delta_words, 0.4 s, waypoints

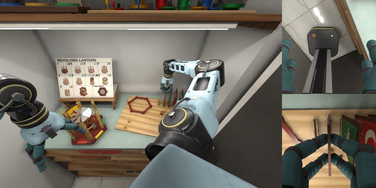R 199 494 648, 5 100 7, 98 -3 -21, 0, tips 19 -6 129, 19 7 130, -19 8 130, -19 -6 130. L -265 344 157, 0 100 0, 50 0 86, 112, tips 19 66 131, 19 -66 131, -19 -66 131, -19 66 131. Base. Head -60 39. Camera 1458, 0 63 77, 100 0 0

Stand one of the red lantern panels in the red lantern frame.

R left 30 up 70 near 30 ccw 18 open 1t500521486i500466474m500465474r500534473 L right 1 down 1 tipaway 0 B500500500 E501500
